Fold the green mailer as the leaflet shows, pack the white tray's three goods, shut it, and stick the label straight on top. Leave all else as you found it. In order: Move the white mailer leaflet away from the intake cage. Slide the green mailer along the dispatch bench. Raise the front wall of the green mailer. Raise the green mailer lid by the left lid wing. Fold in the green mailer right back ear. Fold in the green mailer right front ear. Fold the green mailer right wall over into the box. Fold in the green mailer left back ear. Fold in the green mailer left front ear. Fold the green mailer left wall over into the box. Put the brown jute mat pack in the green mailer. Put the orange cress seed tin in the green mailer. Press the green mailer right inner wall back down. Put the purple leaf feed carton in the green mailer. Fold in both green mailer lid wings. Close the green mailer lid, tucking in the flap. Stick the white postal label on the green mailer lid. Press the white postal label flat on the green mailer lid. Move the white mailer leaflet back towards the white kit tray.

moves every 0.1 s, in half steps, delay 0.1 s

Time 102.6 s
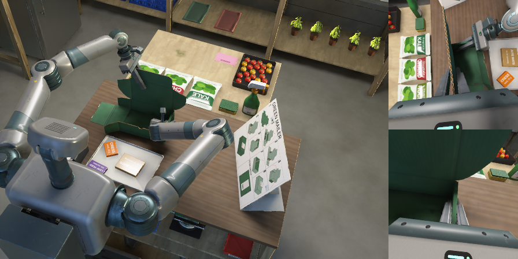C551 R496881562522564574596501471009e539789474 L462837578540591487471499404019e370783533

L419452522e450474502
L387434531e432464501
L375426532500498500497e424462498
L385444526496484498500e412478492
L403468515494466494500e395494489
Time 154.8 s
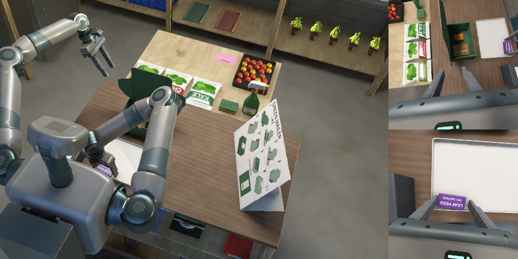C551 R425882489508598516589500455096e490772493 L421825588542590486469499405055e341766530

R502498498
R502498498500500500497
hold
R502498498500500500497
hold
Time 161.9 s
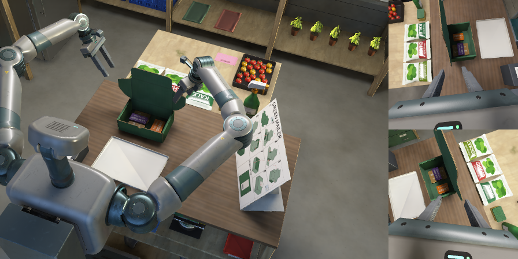C551 R508827556468592521565506576069e553769459 L422825588542590486469499405055e340766530

R555492519512438507497
R541496514510452504500
R524496507506470502497
R514498501504482500500
R506496500502492500497
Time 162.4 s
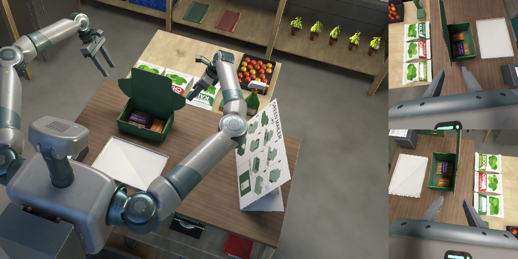C551 R518826559458590513534502594064e549774465 L422825588542590486469499405055e340766530

hold
R500498498502498500497
hold
R500498496500500500500
hold
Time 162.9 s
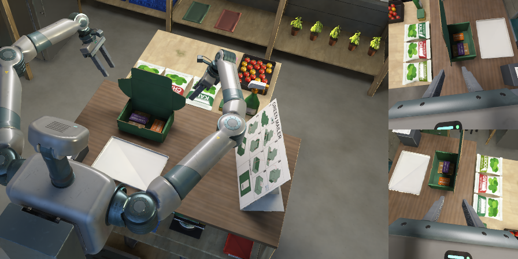C551 R519826559457590513532502595058e548774465 L422825588542590486469499405055e340766530

hold
R484526501502500500500e492510510 L520522507502514500500
R470554505504498498482 L539546516504526500486
R460580510 L553572513504528500500
R461588512504498500473 L554586505502522500475
R462582510 L546584494e559548511
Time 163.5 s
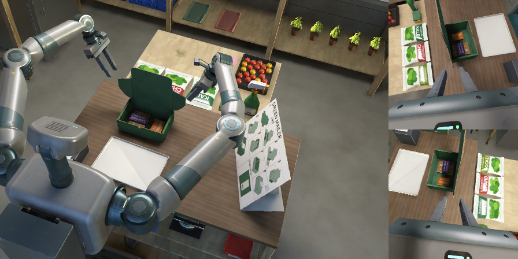C551 R515834560458590513531500595025e548778466 L427832590540590482459500409027e351772532

R466566506502500500500 L535574486502506498500
R474542501 L523548487
L512526489
R494508498
R500502498500500500478 L502502498500500500478
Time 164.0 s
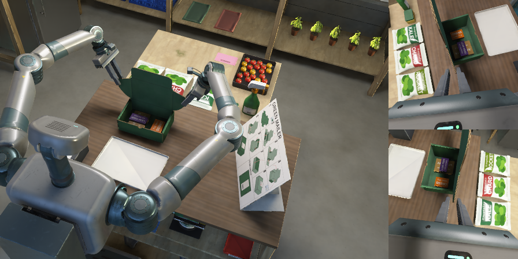C551 R509845562458590514531500595022e547783467 L433844589540590481455501411022e354777533

L500500498
hold
hold
hold
hold
R495498488500522500500 L495498486502480500500
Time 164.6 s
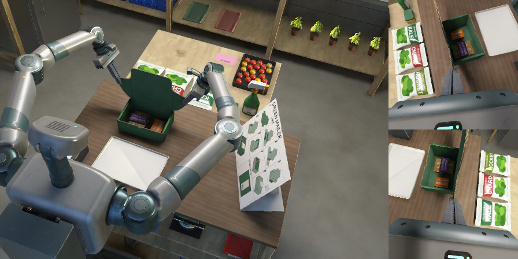C551 R509845562458590514531499595002e547783467 L433844589540590481455501411002e355777533

R491498478500542500500e540484460 L495498478502460500500
R485498471500560500500 L492498468502444500500
R478498467500566500500 L494498462500436500500e417464482
R476498469500568502500 L496498462500434500500
R475498471498568502500 L500498462498434500500
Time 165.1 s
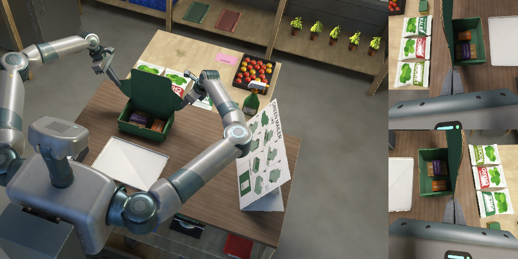C551 R507845558465589528561499579002e557779457 L432844584544590496488502401002e339771530

R471498473498568502500 L504498462498434500500
R469496475498568500500 L506498462498434500500
R467498480500568500500 L508498464500434500500e499434486
R467498482500568500500 L510498463500436500500
R465498484502568500500e475464523 L514498465500436500500
